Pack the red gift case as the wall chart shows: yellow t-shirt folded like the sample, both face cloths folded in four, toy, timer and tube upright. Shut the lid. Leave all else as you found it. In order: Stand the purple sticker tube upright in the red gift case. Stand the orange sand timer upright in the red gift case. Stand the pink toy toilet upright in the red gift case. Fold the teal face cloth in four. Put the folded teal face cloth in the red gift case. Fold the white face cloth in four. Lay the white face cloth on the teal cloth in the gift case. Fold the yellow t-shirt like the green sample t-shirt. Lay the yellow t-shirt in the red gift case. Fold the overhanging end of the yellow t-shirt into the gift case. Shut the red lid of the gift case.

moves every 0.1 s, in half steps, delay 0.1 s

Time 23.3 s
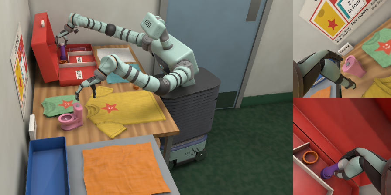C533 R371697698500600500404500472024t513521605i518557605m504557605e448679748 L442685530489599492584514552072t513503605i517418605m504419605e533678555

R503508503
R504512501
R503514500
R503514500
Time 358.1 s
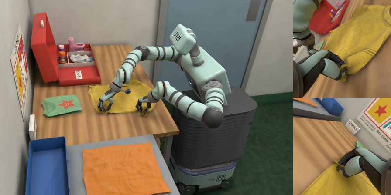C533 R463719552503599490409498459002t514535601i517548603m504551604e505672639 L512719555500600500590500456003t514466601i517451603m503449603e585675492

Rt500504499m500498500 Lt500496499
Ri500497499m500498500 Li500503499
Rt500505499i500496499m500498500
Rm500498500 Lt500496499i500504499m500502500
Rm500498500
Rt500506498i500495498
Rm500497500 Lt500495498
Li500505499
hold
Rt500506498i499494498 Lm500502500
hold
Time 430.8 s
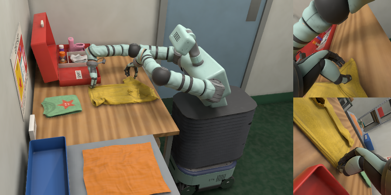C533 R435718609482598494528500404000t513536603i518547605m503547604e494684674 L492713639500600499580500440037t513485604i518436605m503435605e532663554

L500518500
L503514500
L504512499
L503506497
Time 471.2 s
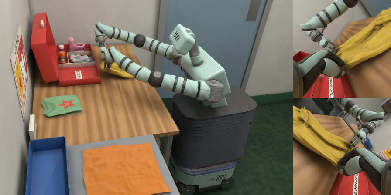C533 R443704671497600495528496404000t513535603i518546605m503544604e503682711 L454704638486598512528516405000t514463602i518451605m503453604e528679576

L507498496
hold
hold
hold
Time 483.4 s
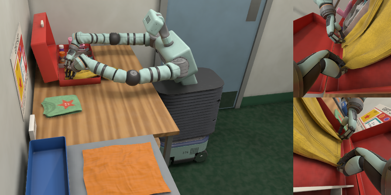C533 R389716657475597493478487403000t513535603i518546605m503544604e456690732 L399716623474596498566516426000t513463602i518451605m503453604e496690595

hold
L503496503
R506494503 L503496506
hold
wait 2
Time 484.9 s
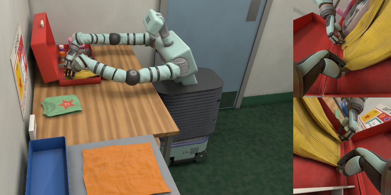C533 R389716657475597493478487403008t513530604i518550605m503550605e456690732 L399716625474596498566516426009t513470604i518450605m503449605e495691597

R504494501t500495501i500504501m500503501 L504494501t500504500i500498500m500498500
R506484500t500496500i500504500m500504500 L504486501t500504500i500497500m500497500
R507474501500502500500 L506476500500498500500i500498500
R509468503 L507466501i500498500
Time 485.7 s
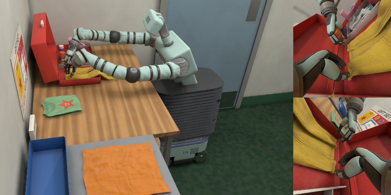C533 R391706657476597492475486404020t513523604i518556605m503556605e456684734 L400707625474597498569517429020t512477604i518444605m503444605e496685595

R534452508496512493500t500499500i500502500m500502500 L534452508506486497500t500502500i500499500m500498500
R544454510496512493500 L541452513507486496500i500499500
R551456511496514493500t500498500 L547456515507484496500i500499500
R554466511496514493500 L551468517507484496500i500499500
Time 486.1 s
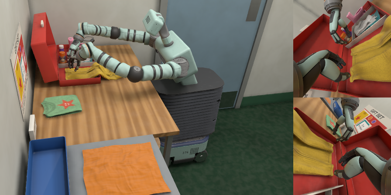C533 R399697659480598492464485408023t512522604i518557605m503557605e456680742 L408697627477597499577518439023t512478604i518443605m503443605e501680587

R554476511496512493500i500501500m500501500 L552476515507484496500t500502500i500498500m500499500
R555482512496514493500 L554482517508486494500i500499500
R558486512497514492500t500499500i500501500m500501500 L558486518507486493500i500499500m500499500
R564488512497514492500i500501500m500501500 L562486519506486494500i500499500
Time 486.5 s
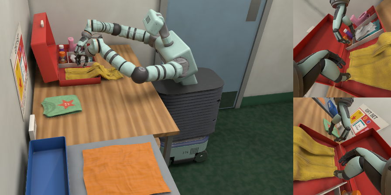C533 R412693661484598491454484413025t512521604i518558605m503558605e457677750 L420694631480598502584518449026t512480604i518442605m503442605e507677580

R568488514497514492500t500498500i500501500m500501500 L565488522506486494500t501501500m500499500
R569488512497514492500i500501500m500501500 L567490521507486493500i500499500
R569490512497514492500i500502500m500502500 L567490521507486493500t500502500i500499500m500498500
R568494514497514492500i500501500m500501500 L567492521507484493500
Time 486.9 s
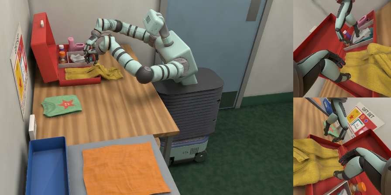C533 R427691664488599490444484419028t512519604i518560606m503560605e459673757 L435692636484599505590517460028t513481604i518441605m503441605e513673574

R567494512499512490500t500499500i500501500m500501500 L565494522507484493500i500499500
R564496512499512490500 L562496522506486494500t500501500
R562498511499512493500i500501500m500501500 L560498519503488494500i500499500
R565504511499510493500 L561504521503490494500
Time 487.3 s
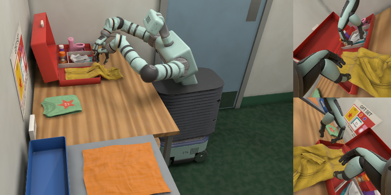C533 R441691667492599489435487425030t512518604i518561606m503561605e461669762 L448692640487599507595515471030t512482604i518440605m503439605e518669571

R565508511500510494500t501499500 L562510522503490494500
R564514510500510494500 L560514522503490494500e511484497
R561518510500510494500 L557516522503490494500t500501500i500499500m500499500
R552518510500510494500t500499500 L550518518503488494500
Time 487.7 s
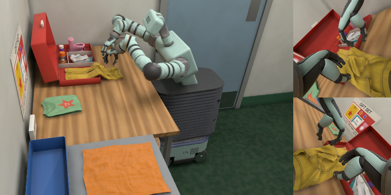C533 R453694669495599489430488430031t513518604i518561606m503561605e462666763 L460695644489599508597512478030t512482604i518439605m503439605e521666570

R545518508500508494500 L543518514501490496500
R534520505500506494500 L533518513501494496500
R524518504500504497500 L524518510501496496500
R520520503 L518520507
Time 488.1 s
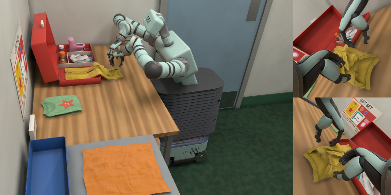C533 R463700670498599488425491435031t513517604i518561606m503561605e462665763 L469700648492599509598509485032t512483604i518438605m503438605e522664570

R517520503 L517520506
R514520503 L514520506
R511518503 L510518504
R507512501 L506514503
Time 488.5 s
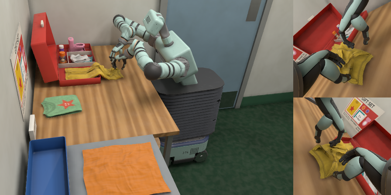C533 R465705671498599488425491435032t513517604i518561606m503561605e462667763 L471705648492599509599509485032t512483604i518438605m503438605e521666570

R503508500 L503508503
L501502501
hold
hold
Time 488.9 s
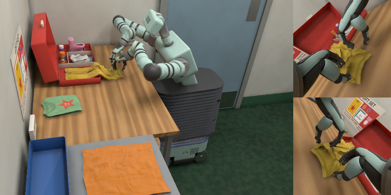C533 R465706671498599489425491435032t513517604i518561606m503561605e462667763 L472707649492599509599509485032t512483604i518438605m503438605e521667570

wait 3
R500498500 L500498500
hold
hold
L501496501
hold
R503498500 L503498500
R504502499 L503502500
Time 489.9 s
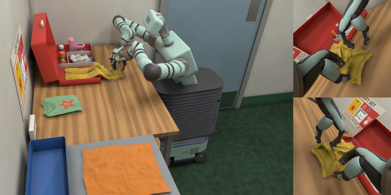C533 R465706671498599489425491435032t513517604i518561606m503561605e461668762 L471707649492599509599509485032t512483604i518438605m503438605e521667570

R504508496 L503506500i500501500
R504512493 L504510501
R504514493t500501500 L506514500t500499500m501501500
R506516494 L504514499
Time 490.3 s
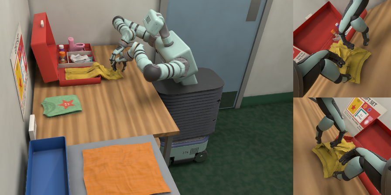C533 R466709669498599489425491435032t513517604i518561606m503561605e460669761 L472709648493599509599509485032t512483604i518439605m503438605e521668569

R506516494 L504514499m500501500
R504516496 L503514500
R501516499 L503514500
R503514500 L503514500
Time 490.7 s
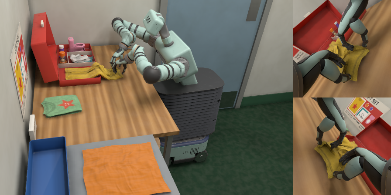C533 R466713668498599489425491435031t513518604i518561606m503561605e459672759 L472713648492599509599509485030t512482604i518439605m503439605e520671569

R503512500 L501514501
R501512501 L501512501
R501512501 L501510501
R503512500 L501510501
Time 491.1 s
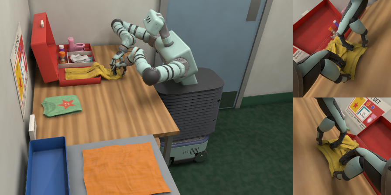C533 R466717668498599489425491435031t513518604i518561606m503561605e459674759 L472717648492599509599509485030t512482604i518439605m503439605e520673569

R503508500 L501508501
R501504501 L503506500
Rm500499500
L501502501
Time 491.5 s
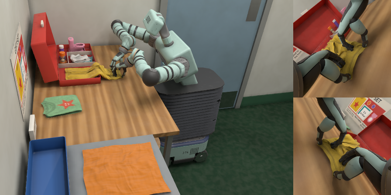C533 R466718668498599489425491435030t513519604i518561606m503561605e459675759 L472718648492599509599509485029t513481604i518439605m503439605e520674569

hold
Lm501500500
Rt500499501 Lt501501501
hold
Rm501500500 Lt501502501
Rt500498500
hold
Rt499498500
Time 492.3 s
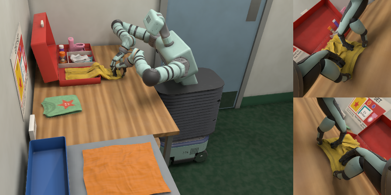C533 R466718668498599489425491435030t513519604i518561606m504560605e459675759 L472718648493599509599509485029t513481605i518439605m504439605e520674569

Rt499499500i500499500m500499500 Lt501501500i500501500
Rt500503500i500497500 Lt500497500i500502500
R500502500t500509498i500493498m499497499 L500504500t501490498i499506499m500503500
R499502499t501516496i500490497m499495498 Lt501484496i499509498m500505499
Rt501516496i500490497m500494498 L497502500t501483495i499510497m500506498
R497500500 Li500508498m500506499
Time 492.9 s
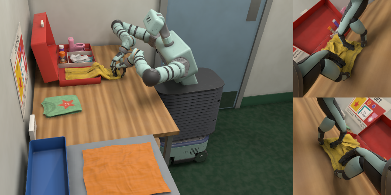C533 R466719668498599489425491435018t513525603i518555604m503558604e459675759 L472718648492599509599509485019t513474603i517445605m504441605e520674569

Rm500496500 L500500500
R500496500t500504499i500497500 Lt500497500m500504500
Rm500497500 L500500500t500497500i500502500m500504500
R499498499t500503499i500497500m500497500 Li500503500
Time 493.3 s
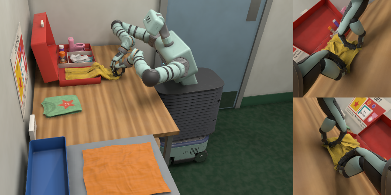C533 R465719668498599489425491435003t514536601i518548603m503553604e459676759 L471718648492599509598509485003t514464601i517451603m504445604e519674569

Rt500504499i499496499m500496500 L500500500t500496499i500504499m500504500
R500498500 L500500500t500495499i500505499m500504500
Rt500505499i500495499m500497500 L500500500500498500500m500504499
Rt500505499m500497500 Lt500494498i500506498m500504499
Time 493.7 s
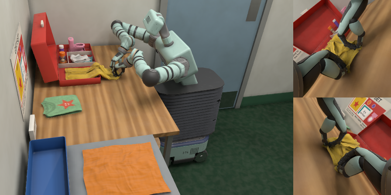C533 R465719668498599488425491435000t514536601i517548603m504550604e459676759 L471718648492599509598509485001t514464601i518452604m504448604e519674569

Rt500506498i500494498 Lt500493498m500504499
Ri499494498m500497499
Rt501507498i499493498m500497499 Li499507498
Lt500493497m500503500
hold
Rt501508497i500492497m500497499 Li500508497
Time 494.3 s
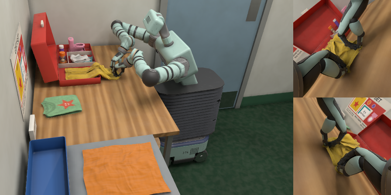C533 R465719668498599489425491435000t514537602i517547604m503547603e459676759 L471718648492599509599509486000t514463602i518452604m504451604e519674569

Lt500492497m500503500
hold
Li499508497
hold
Li499509497
Lt500491497
R501498501 L503500500m500503499
R501494501 L503496500t500491496
R501490501 L501492501t500491496i500510496m500504499
R500482500e503488503 L501484501
R500476500m500498500 L501478501
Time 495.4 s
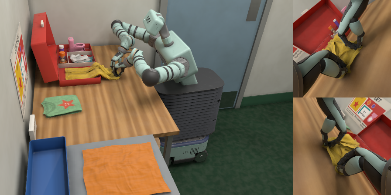C533 R465718668498599489425491435000t514537602i518547604m503546603e459674759 L470717648492599509599509486000t514463602i518452605m504453604e519673569

R501474501 L500474500t500490496
R499472501 L497472500
R496470501t501507497i500493498m500498499 L496470501
R496468501 L496468501
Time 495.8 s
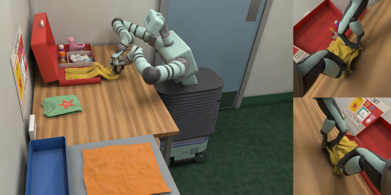C533 R464712668498599489425491435000t513538601i518545604m503546604e460670760 L470712648492599509599509486000t514463602i518452605m504455603e520670569

R494464500t501507497 L494464500
R492460500m501497499 L492460500
R489460500 L489460500
R486462500t501508497 L486460500
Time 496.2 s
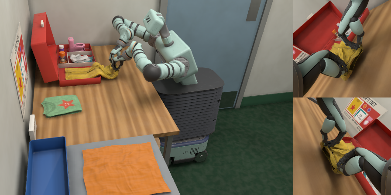C533 R462704668498599489425491435000t513538601i518544604m504546604e461666761 L468704647492599509599509486000t514463602i518452605m504455603e521666570

R483464500m500497499 L483464500
R477466500i499493497 L477466497
R472466497 L472468494
R466468495501500499500 L467470493501500499500
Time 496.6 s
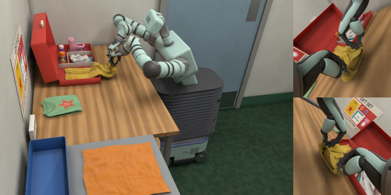C533 R457697668498599489425491435000t513539602i518544604m504546604e462664761 L463697647492599509599509486000t514463602i518452605m504455603e520664572

R465472493 L465472493
R463478495499500499500 L463478492
R463484495 L463484492500500500500
R465490493500500500500 L465488493
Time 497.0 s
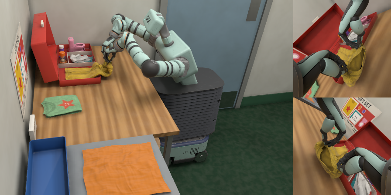C533 R449692666500599489425493434000t513538602i518544604m504546604e462664760 L455692645494599509599508486000t514463602i518452605m504455603e517664574

R466492492 L465490493500500500500
R466492492500500500500 L465492493
R465492493 L465492493500500500500
R465494493500500500500 L465494493
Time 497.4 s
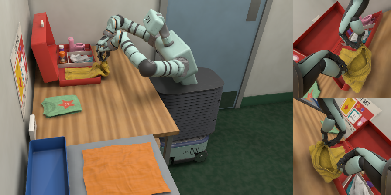C533 R440691665501599489425493434000t513538602i518544604m504546604e461666757 L446691643495599509599507486000t514463602i518452605m504455603e514665577

R463494492 L465494493500500500500
R463496492500500500500 L463496492
R463498492 L463498492500500500500
R462500490500500500500 L463502492501500499500
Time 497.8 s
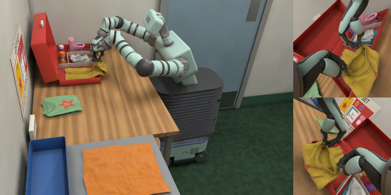C533 R432690663501599490425494434000t513538602i518544604m504546604e459668754 L437690642495599509599506485000t514463602i518452605m504455603e510666580

R462504490501500499500 L463504489
R463506492 L463506489500500500500
R465508490 L465508490
R472508492 L470508493500500500500
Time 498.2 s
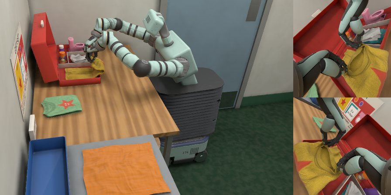C533 R423692660503600490425496434000t513538602i518544604m504546604e458670749 L429692639497599510599504485000t514463602i518452605m504455603e506669583

R480504494500500500500 L480504494
R490500499 L491500497
hold
hold
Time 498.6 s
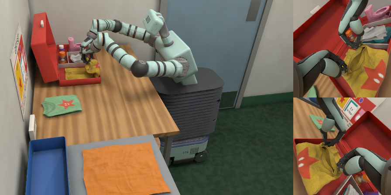C533 R418693659503600491425496434000t513538602i518544604m504546604e457671747 L424693638497599510599504485000t514463602i518452605m504455603e505670585

hold
hold
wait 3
R499498499 L497498500
R491500497 L491500497
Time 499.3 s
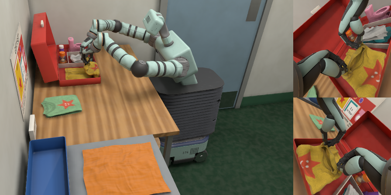C533 R418693659503600490425496434000t513538602i518544604m504546604e457671747 L424693638497599510599504485000t514463602i518452605m504456603e505670585

R483502494 L483502494
R474502492 L476504493
R472504492 L472506492
R472506492 L472506492
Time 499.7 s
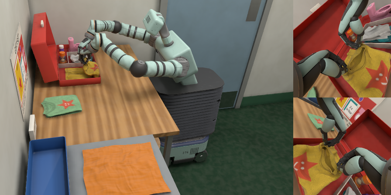C533 R413695658503600491425496434000t513538602i518544604m504546604e457673743 L420695637497599510599504485000t514463602i518452605m504456603e502672588

R472506492 L472506492
R474506492 L473506493
R476506493 L474506492
R476508493 L476508493
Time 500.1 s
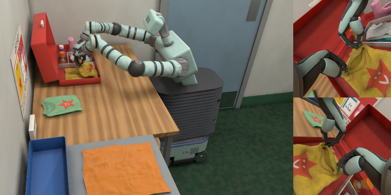C533 R407697656503600491425496434000t513538602i518544604m504546604e456674738 L413697635497599510599504485000t514463602i518452605m504456603e499674592

R476508493 L476508493
R476510493 L477510492
R477510494 L479510493
R477510494 L479510493
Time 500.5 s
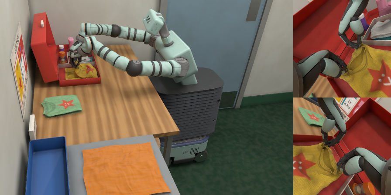C533 R401700654503600491425496434000t513538602i518544604m504546604e456676733 L407700633497599510599504485000t514463602i518452605m504456603e496676596

R480512494 L480510494
R483512494 L482512493
R483512494 L483512494
R484512496 L484512496
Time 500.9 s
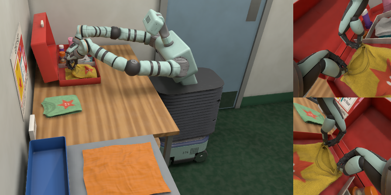C533 R396703653503600491425496434000t513538602i518544604m504546604e457678728 L401703631497599510599504485000t514463602i518452605m504456603e494677601

R484514496 L486514494
R486516497 L487516496
R487518499 L490518496
R491516497 L491516497
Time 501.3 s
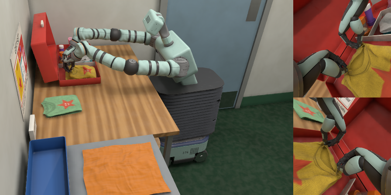C533 R391707652503600491425496434000t513538602i518544604m504546604e458680723 L397707630497599510599504485000t514463602i518452605m504456603e492679606

R496510499 L496512496
R500506500 L500506500
hold
L506498500
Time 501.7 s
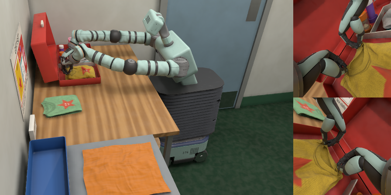C533 R389710651503600491425496434000t513538602i518544604m504546604e458681721 L395710630497599510599504485000t514463602i518452605m504456603e491680608

hold
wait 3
R506496503 L509496503
R509496503 L511496503
hold
